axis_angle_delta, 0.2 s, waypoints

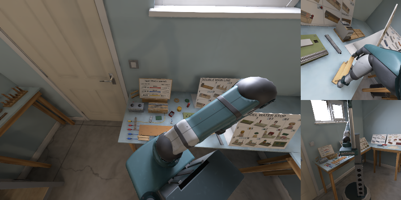R -2 -459 75, 6 -1 -100, -25 -97 0, 63, tips 15 -7 124, 15 98 126, 6 44 65. Base. Camera 4 132 858, 53 -34 -78, -54 -84 0

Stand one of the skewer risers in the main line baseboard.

position: 0.0 0.0 1.2; gripper: 4.8; thumb: 0.0 2.0 0.3; index: 0.0 -1.7 0.3; middle: 0.0 0.1 -0.2
base: 0.0 0.0 0.0
